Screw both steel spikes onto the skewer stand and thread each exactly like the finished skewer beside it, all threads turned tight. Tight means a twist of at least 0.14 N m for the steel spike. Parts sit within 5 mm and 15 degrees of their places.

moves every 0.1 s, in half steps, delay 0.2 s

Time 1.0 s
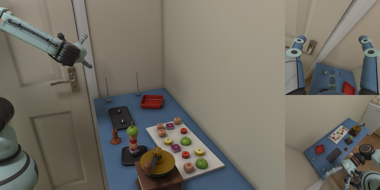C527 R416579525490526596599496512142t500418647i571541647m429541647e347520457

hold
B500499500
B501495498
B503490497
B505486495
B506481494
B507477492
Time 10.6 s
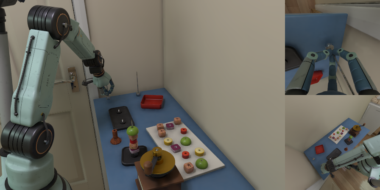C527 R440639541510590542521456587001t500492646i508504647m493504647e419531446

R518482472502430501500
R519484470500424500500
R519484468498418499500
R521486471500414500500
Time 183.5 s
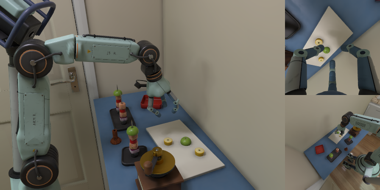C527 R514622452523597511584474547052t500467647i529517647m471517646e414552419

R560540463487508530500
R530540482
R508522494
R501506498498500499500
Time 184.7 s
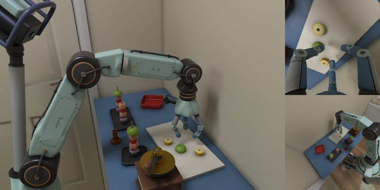C527 R530642441499600500591501542052t500467647i529517647m471517646e446564425

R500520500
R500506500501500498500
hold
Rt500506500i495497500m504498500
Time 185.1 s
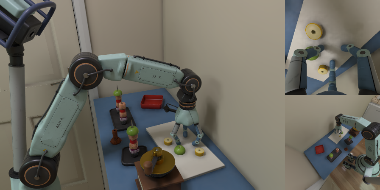C527 R530649441500600500591500542052t500467647i529517647m471517646e448565425

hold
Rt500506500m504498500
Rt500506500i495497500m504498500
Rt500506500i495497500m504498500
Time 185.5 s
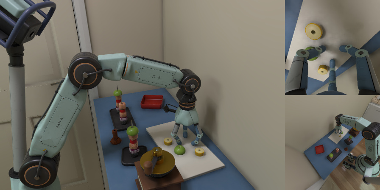C527 R530649441500600500591500542043t500472647i525514647m474515646e447565425

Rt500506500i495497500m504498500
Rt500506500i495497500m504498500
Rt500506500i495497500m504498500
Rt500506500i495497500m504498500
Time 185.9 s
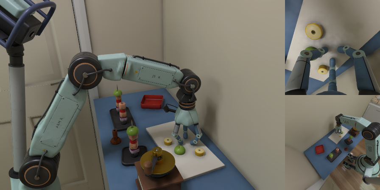C527 R530649441500600500591500542031t500479647i520511647m478513646e447565425

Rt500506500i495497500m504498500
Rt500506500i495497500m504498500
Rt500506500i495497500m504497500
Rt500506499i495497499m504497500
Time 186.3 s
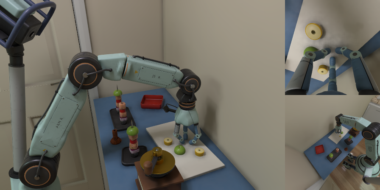C527 R530649441500600500591500542018t500487647i514508647m483510646e447565425

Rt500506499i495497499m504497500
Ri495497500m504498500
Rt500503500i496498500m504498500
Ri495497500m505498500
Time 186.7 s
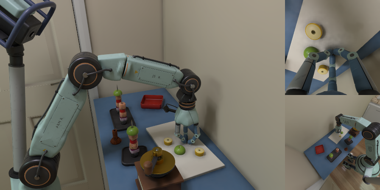C527 R530649441500600500591500542005t500494646i509505647m487507647e447565425

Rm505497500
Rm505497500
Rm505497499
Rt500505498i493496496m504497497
